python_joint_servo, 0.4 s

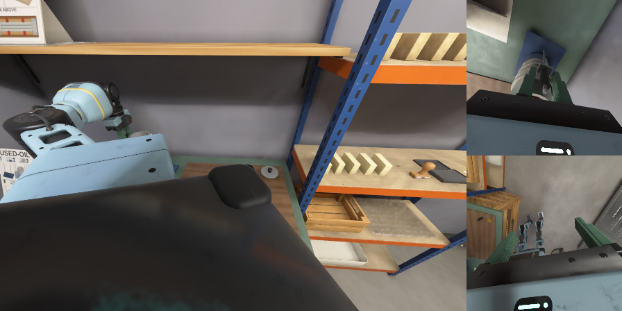R joints 147 43 -101 90 121 -109 49, 431 -259 483, 0 -1 -100, 0 -100 1, 110. L joints 100 128 -87 56 92 -91 85, -83 835 217, 0 0 -100, 40 92 0, 30. Torso joints 492. Base. Head 64 38. Camera 86 78 598, 34 71 -62, 90 -44 0
right.servo_j([2.559, 0.749, -1.762, 1.566, 2.115, -1.896, 0.850])
right.gripper.move(0.110)
left.servo_j([1.743, 2.228, -1.518, 0.980, 1.608, -1.589, 1.483])
left.gripper.move(0.030)
torso.move(0.492)
base.move(0.000, 0.000, 0.000)
head.move(1.118, 0.664)

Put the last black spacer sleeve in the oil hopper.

left.servo_j([1.652, 2.223, -1.391, 0.955, 1.621, -1.665, 1.473])
head.move(1.116, 0.664)
